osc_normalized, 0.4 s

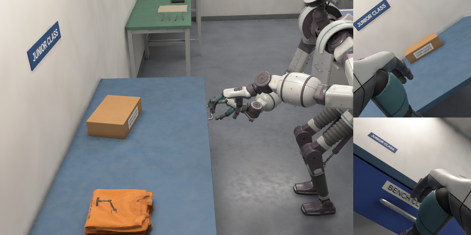R 691 -40 707, 91 1 -42, 42 0 91, 84, tips 21 3 153, 30 108 154, 6 108 154. L 671 380 940, 34 -2 -94, -94 7 -34, 90, tips 21 -2 154, 30 -113 155, 5 -113 155. Base. Camera 835 2038 1892, 4 -86 -51, -100 -2 -4

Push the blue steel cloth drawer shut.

[-0.266, -0.004, 0.081, 0.000, 0.000, 0.000, -0.54, 0.000, 0.006, 0.000, 0.000, 0.008, 0.001, 0.000, 0.010, 0.000, 0.000, 0.000, 0.000, 0.000, 0.000, 0.000, -0.52, 0.000, 0.000, 0.000, 0.000, 0.000, 0.000, 0.000, 0.000, 0.000, 0.000, 0.000, 0.000]
